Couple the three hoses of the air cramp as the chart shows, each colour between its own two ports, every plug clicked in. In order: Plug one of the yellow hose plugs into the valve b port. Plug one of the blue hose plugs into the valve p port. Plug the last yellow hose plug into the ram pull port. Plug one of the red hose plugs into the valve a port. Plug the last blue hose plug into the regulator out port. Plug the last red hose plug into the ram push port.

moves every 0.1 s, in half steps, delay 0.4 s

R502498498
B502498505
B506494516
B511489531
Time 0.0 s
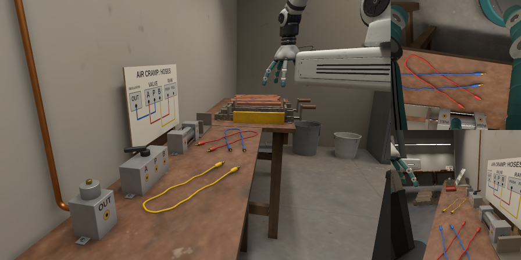C515 R596523519500600500411500454158t500410647i585472647m553573647r447573647l415472647e612388449

B517483546
B522479558
B525477565
B526476569
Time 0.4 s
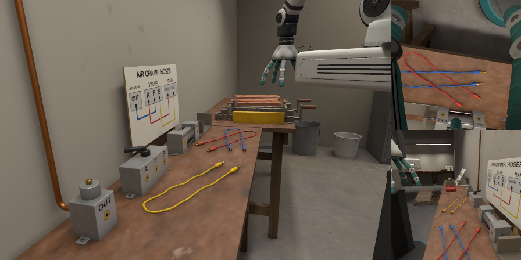C515 R593522520500600500413500451158t500410647i585472647m553573647r447573647l415472647e611388450

B526476569
B525477565
B522480558
B517484546
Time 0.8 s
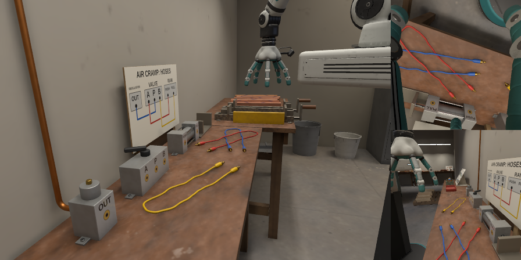C515 R572523526500600500425500434158t500410647i585472647m553573647r447573647l415472647e604388461

B511489531
B505494516
hold
hold
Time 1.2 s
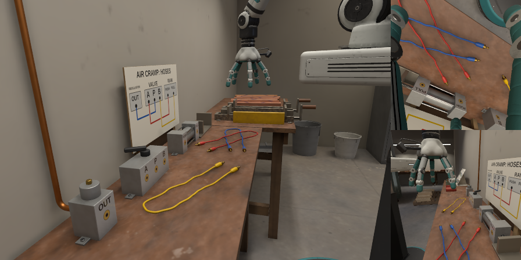C515 R553523528500600500438500422158t500410647i585472647m553573647r447573647l415472647e596388468

hold
hold
hold
hold
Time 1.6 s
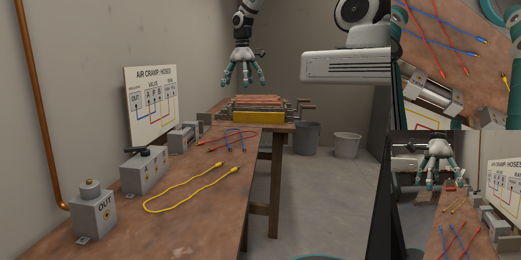C515 R551522527500600500440500420158t500410647i585472647m553573647r447573647l415472647e595388469

hold
R487508505500494498500
R471522509498486498500
R456536513497478496500
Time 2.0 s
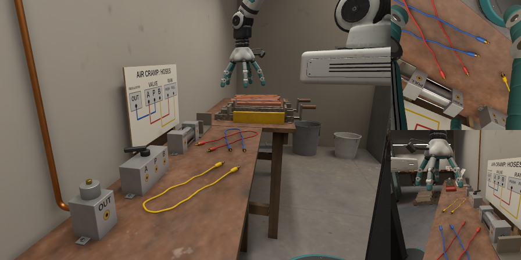C515 R551523527500600500440500420158t500410647i585472647m553573647r447573647l415472647e595388469

R448546514497472494500
R446554510497470494500
R447556506497470494500
R451560502497472494500
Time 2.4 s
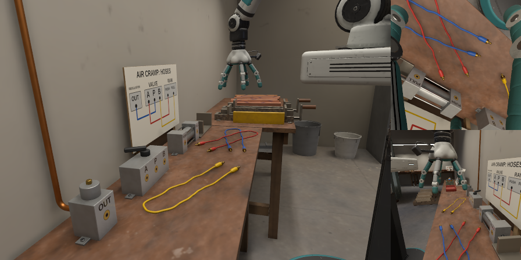C515 R545527529503600499448500415158t500410647i585472647m553573647r447573647l415472647e589392474

R456564501497474494500
R458570497495474493500
R463574493495474493500
R469578488495474493500
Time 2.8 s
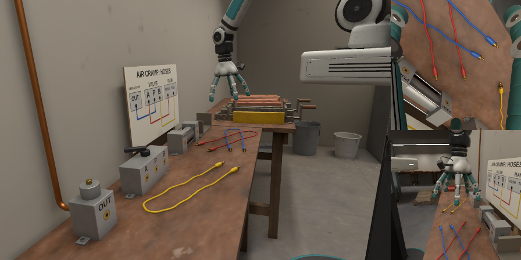C515 R534538530508600497466500406158t500410647i585472647m553573647r447573647l415472647e579400480

R475578487495478493500
R486574486495482493500
R496564485495486493500
R501548488497490496500
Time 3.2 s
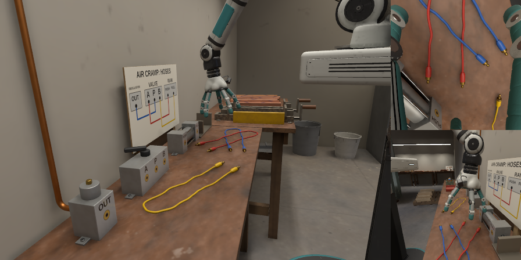C515 R524557529516599495487497401158t500410647i585472647m553573647r447573647l415472647e564418487

R503536492498494498500
R502534496
R504540498
R502538500
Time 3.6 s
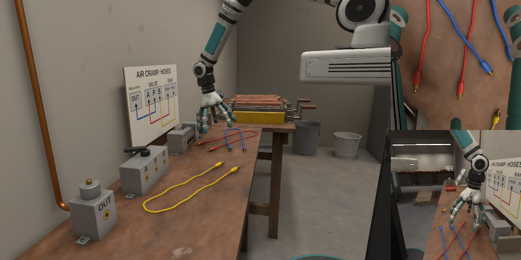C515 R522570526522597493498493400158t500410647i585472647m553573647r447573647l415472647e558428489

R502532500
R502524500
R504516498
R511508489
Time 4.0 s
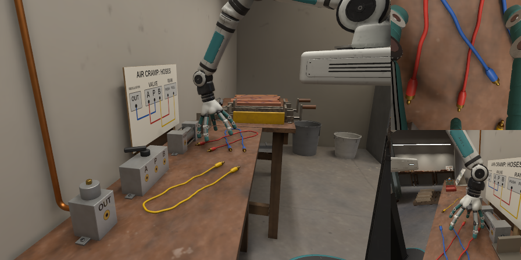C515 R522579525523597493499493400158t500410647i585472647m553573647r447573647l415472647e555436491

R517502478
R519498472
R519496474
R510490487
